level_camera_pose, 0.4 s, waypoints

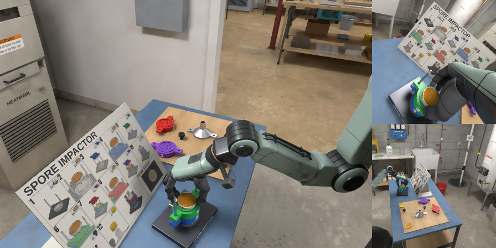R 19 620 526, 0 100 0, -96 0 26, 52, tips 20 19 149, 31 90 150, 8 89 150, -14 51 67. Base. Camera 1520, 2 57 82, 100 -3 0
R505655381500600500404500526052t500500500i500500500m500500500r500500500 B500500500

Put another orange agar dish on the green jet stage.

R505653382500600500403500525079t500487500i500515500m500518500r500498508 B499500500
